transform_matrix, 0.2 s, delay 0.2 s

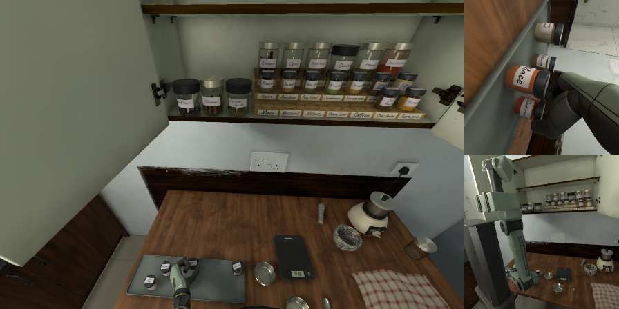R 332 346 65, 86 -7 -50, 8 100 0, 24, tips 19 25 148, 20 84 150, 8 53 82, -13 49 73. Base. Head 24 38. Camera 109 35 1004, 72 32 -62, 40 -92 0
matrix: -0.501 0.083 0.862 0.332 0.043 0.997 -0.070 0.346 -0.865 0.002 -0.503 0.065; gripper: 0.024; thumb: 0.019 0.025 0.148; index: 0.020 0.084 0.150; middle: 0.008 0.053 0.082; ring: -0.013 0.049 0.073
base: 0.000 0.000 0.000
head: 0.415 0.664

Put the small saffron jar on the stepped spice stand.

matrix: -0.501 0.083 0.862 0.334 0.043 0.997 -0.071 0.345 -0.865 0.002 -0.503 0.090; gripper: 0.009; thumb: 0.021 0.043 0.144; index: 0.022 0.067 0.146; middle: 0.008 0.053 0.076; ring: -0.013 0.050 0.068
